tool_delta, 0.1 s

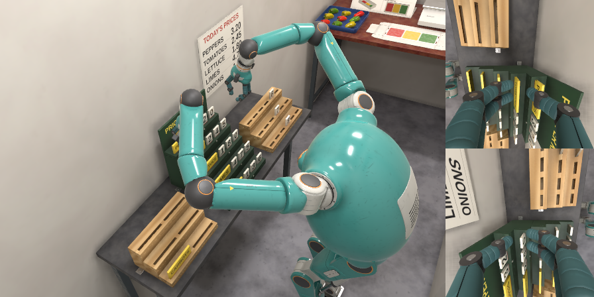R -11 895 1273, -24 95 17, 80 30 -52, 21, tips 0 -20 145, 12 19 146, -12 19 147. L -200 894 976, -24 96 17, -80 -29 52, 21, tips 0 20 145, 12 -18 147, -12 -18 146. Base. Camera 1191, -5 68 73, 100 7 0

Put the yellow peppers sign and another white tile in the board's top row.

R528530486499500500540t500476500i500524500m500523500 L526470485501500500540t500524500i500477500m500477500 B500500500
